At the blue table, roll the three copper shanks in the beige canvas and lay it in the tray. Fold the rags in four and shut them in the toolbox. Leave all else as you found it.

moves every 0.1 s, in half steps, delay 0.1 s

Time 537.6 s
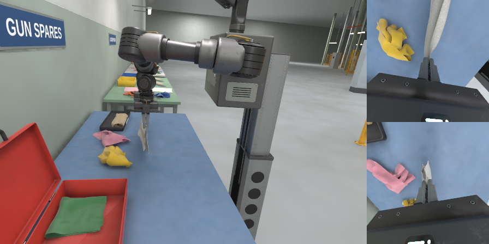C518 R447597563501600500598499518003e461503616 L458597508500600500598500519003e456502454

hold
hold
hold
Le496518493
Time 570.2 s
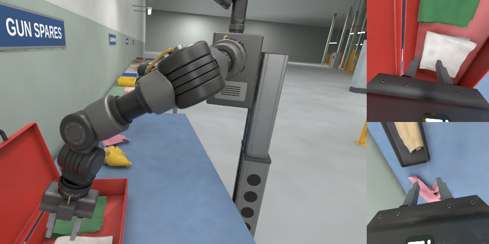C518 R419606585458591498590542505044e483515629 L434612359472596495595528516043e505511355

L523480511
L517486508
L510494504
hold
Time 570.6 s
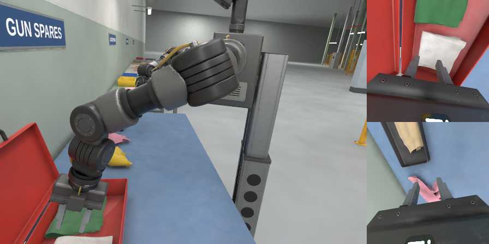C518 R419606585458591498590542505044e483515629 L438609360472596495595528516043e509510353

hold
hold
L517490519
L536480537500500497500
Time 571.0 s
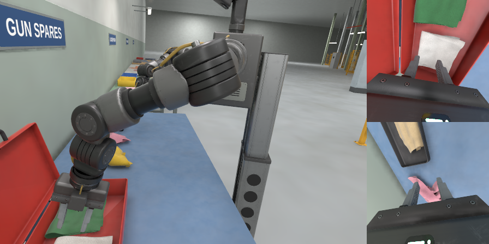C518 R419606585458591498590542505044e483515629 L439608361473596496595528516043e510510353

L558468561500500494500
L568464576501500493500
L563466588501500493500
L550474589503500491500
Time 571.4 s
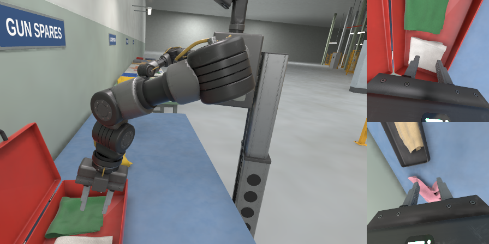C518 R419606585458591498590542505044e483515629 L451602375476597496596524516043e516508352

L532484591501500493500
L516494593
L505500599500502497500
L502502602e413506527
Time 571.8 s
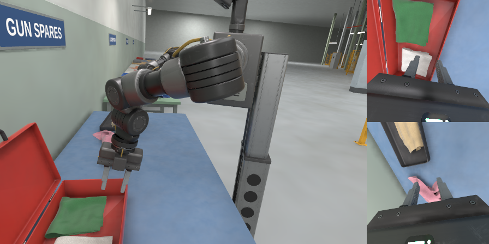C518 R419606585458591498590542505044e483515629 L455600395479598496596521516043e508509354

L498502606e400506540
L493500609
L491502613
L488502616
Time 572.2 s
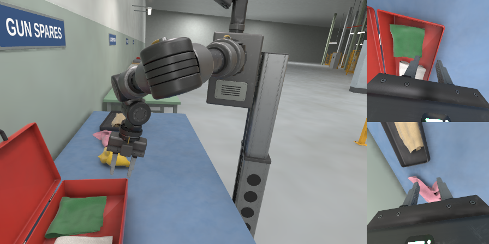C518 R419606585458591498590542505044e483515629 L454600414479598496596521515043e487511363

L488504616e371494595
L486504616e369476610
L481502612e382474617
L481504609e398478621
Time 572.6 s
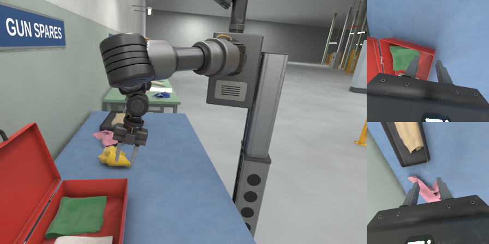C518 R419606585458591498590542505044e483515629 L451601439479598496597521515043e463509384

L480506608e412480626
L478508604e428488622
L477512605e442502616
L480518602e456514610
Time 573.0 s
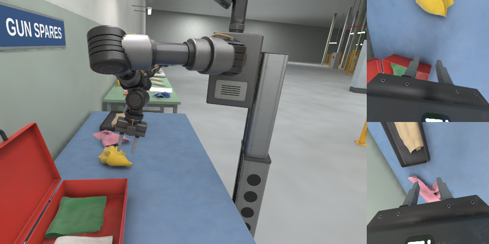C518 R419606585458591498590542505044e483515629 L447603456479598496597521516043e448507408

L478522607e463520611
L480526605e471522608
L478528604
L480526599
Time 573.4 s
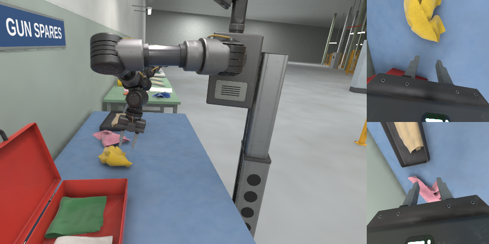C518 R419606585458591498590542505044e483515629 L442608480480598496597521516043e442511429

L483524581
L489516558
L494508530
hold
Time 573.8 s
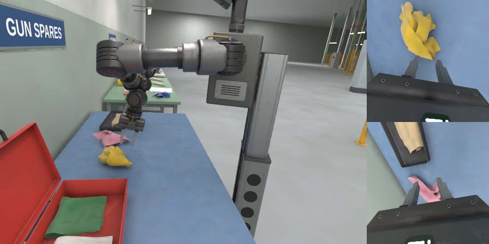C518 R419606585458591497590542505044e483515629 L440611490480598496597521515043e441514441

hold
hold
hold
R498502482500498500500 L500500500
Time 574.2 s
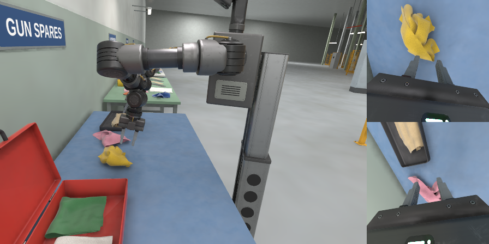C518 R419606585458591498590542505044e483515629 L440611490479598496597521515043e441514441

R498504462500494500500
R496506435500490500500
R493506421500490500497
R492508410500488500500
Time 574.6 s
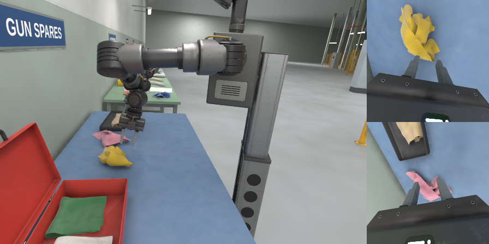C518 R418607572458591495590542511041e479517623 L440611490479598496597521515043e441514441

R492508410500488500500
R494508411500488500500 L500500500
R494508411500488500500e470506436
R494508411500488500500e473508436
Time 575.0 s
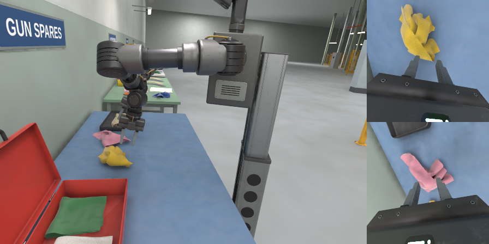C518 R416609555459591492589542518041e473519611 L440611490479598496597521515043e441514441

R494508411500488500500e476508435
R494508411500488500500e477508431
R492508415499488501500
R494506431499490501500
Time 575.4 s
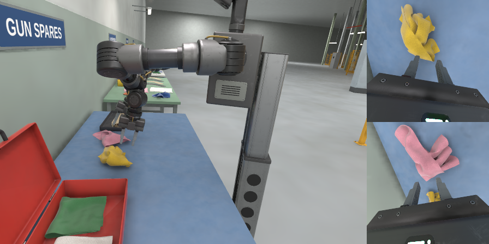C518 R415611538459591488587542525041e469521598 L440612490479598496597521515043e441514441

R496504449500492500500
R498500473
hold
hold
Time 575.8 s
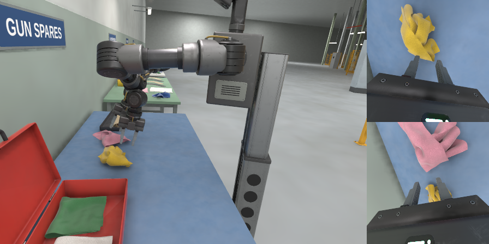C518 R414611533460591487586542528041e467522592 L440611490479598496597521515043e441514441

hold
hold
R504500507500502497500 L500502503500506497500
R512498514500506494500 L502506504500514494500
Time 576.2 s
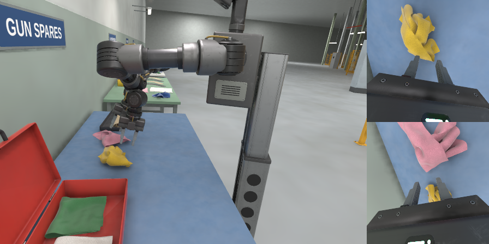C518 R415611533460591487587542527041e467522592 L440612490480598497597520514043e441515441

R519496524501508493500 L502512507498524493500
R523494528501510490500 L503514508498530493500
R526494533503512489500 L502516510500532492500
R528494535503512489500 L503518508498534490500
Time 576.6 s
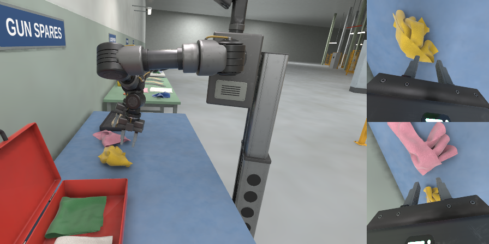C518 R419610538465593490591536522041e468521595 L440614492484599499599516496043e441516440

R529494536503512489500 L503520508498534490500e500504503
R532496536503510486500 L503522506498534490497
R533496540503512486500 L503522506498534490500
R533498540503512489503 L503524506498532490500
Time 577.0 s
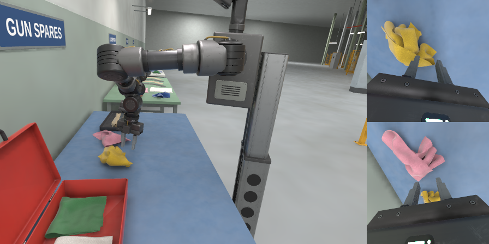C518 R425609545473596494595528515041e469519600 L441618493491600501596508474040e441517441

R533498540503512489500e506486525 L503524506498532490500
R533498540503510489500e508488527 L504524504498532490500
R535498542503510489500e509492528 L503524503500532492500
R536500543503510489500e511496529 L501526501498528493500
